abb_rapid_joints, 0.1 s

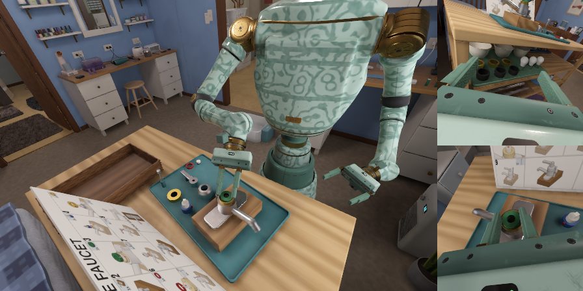R joints 41 28 -58 108 23 -77 -103, 561 -92 126, 81 17 -56, 20 -98 0, 33. L joints -32 18 1 91 -58 59 -148, 270 210 -26, 74 -67 -7, -67 -74 6, 110. Torso joints 354. Base. Camera 867 89 567, -67 -42 -61, -47 88 -8
T_ROB_R: MoveAbsJ [41.3,28.4,-58.3,107.8,23.1,-76.8,-103.2], vmax, fine, tool0;
T_ROB_R: g_MoveTo 32.7;
T_ROB_L: MoveAbsJ [-31.7,18.1,0.7,91.4,-58.1,59.0,-147.8], vmax, fine, tool0;
T_ROB_L: g_MoveTo 110.0;
Set_torso [354.0];
Set_base [0.0,0.0,0.0];

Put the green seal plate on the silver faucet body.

T_ROB_R: MoveAbsJ [41.4,28.4,-58.2,108.2,23.7,-77.6,-103.1], vmax, fine, tool0;
T_ROB_R: g_MoveTo 30.1;
